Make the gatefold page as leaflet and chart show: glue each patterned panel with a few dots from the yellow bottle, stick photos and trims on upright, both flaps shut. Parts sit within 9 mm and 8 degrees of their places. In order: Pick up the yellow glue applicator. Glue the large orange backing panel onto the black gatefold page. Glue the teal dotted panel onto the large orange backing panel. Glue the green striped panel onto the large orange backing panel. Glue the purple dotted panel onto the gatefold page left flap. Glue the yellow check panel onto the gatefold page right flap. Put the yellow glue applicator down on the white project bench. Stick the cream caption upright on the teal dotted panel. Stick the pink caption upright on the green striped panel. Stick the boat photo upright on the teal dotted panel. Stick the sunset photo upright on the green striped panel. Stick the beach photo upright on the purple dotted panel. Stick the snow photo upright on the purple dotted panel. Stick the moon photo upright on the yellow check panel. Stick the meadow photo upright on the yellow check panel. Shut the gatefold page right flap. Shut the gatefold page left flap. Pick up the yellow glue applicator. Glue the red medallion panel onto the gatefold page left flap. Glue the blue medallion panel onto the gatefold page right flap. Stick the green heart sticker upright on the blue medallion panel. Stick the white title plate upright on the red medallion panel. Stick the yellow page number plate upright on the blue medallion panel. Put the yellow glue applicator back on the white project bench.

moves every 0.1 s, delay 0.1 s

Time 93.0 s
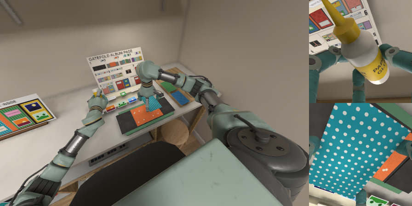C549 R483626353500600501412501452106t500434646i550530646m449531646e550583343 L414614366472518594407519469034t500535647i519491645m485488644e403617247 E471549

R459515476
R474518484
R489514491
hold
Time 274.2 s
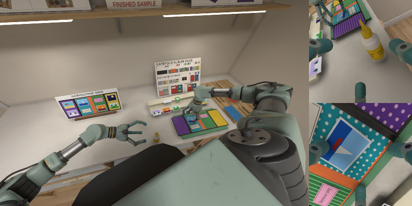C549 R571664360500600497477503597089t500445647i544526646m456526646e613570317 L484641314591538517521494403086t500551646i544475647m455474647e391607246 E471549

Ri503502500m495503500
Ri501500500m496502500
hold
R500497499
R500494499
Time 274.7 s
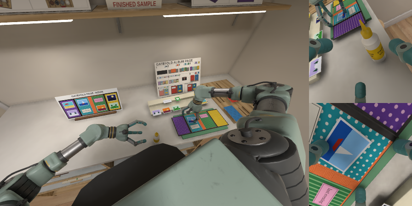C549 R571664360500600497477503597097t500444647i549528646m451529646e613570317 L484641314591538517521494403086t500551646i544475647m455474647e391607246 E471549

R500492498501501500500t500494500i505503500m494503500
R501492497502501500500m496502500
R501494496503501500500t500495500
hold
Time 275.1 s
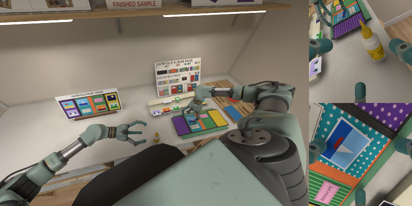C549 R572662360500600498478502598106t500439647i553530646m446531646e615568316 L484641314591538517521493403086t500551646i544475647m455474647e391607246 E471549

hold
R500499499
R500501499
R500503499
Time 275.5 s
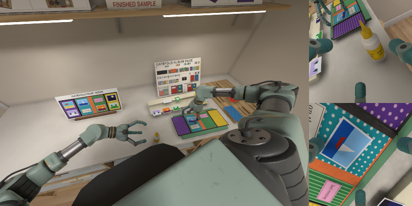C549 R572662360500600500478500598108t500438647i554531646m446531646e615568316 L484641314591538517521494403086t500551646i544475647m455474647e391607246 E471549

R500504498
R500504498
R500503498
hold
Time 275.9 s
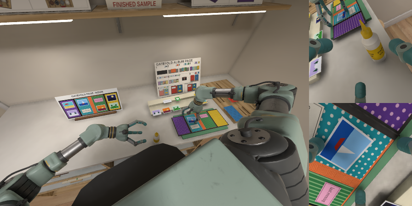C549 R572664359500600500478500598108t500438647i554531646m446531646e614569316 L484641314591538517521494403086t500551646i544475647m455474647e391607246 E471549

hold
hold
Rt500506500i495498500m505497500
R499499499
Ri495498500
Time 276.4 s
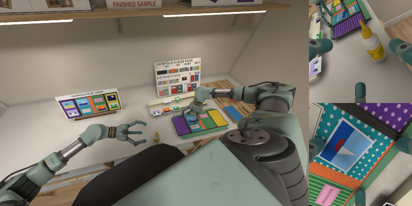C549 R572664359500600499478501598102t500441646i551529646m449529646e614569316 L484641315591538517521494403086t500551646i544475647m455474647e391607246 E471549

Rt500507500i494496500m506497500
Rt500508500i493496500m507496500
Rt500509500i492495500m509495500
Rt500499500i502500500m498501500
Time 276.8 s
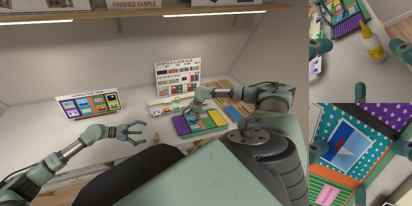C549 R572664360500600499478501598089t500447646i545526646m455527646e614569316 L484641315591538517521493403086t500551646i544475647m455474647e391607246 E471549

hold
Ri506502500m494502500
Rt500497500i504502500
Ri501501500m499500500
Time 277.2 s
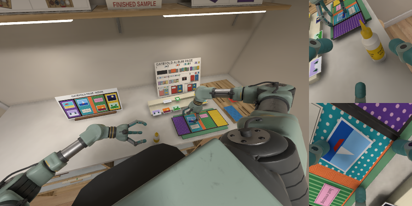C549 R572664360500600499478501598097t500445646i550528646m450528646e614569316 L484641314591538517521494403086t500551646i544475647m455474647e391607246 E471549

hold
R500496498t500497501i499500500
R500491498m501500500
R500484498t500508500i492496500m508496500
R500478499t500512500i489494500m511494500
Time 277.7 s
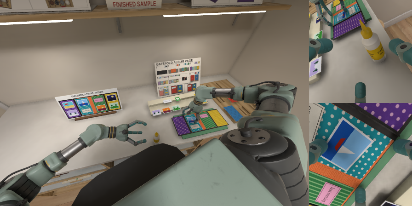C549 R572661359500600500478501598090t500447647i546527646m454527646e615568316 L484641314591538517521493403086t500551646i544475647m455474647e391607246 E471549

R500479498500496500500i489494500m511494500
R500487497500488500500t500510500i490494500m510494500
R501495495500481500500t500511500i490494500m510494500
R501499495500478500500t500512500i490494500m510494500
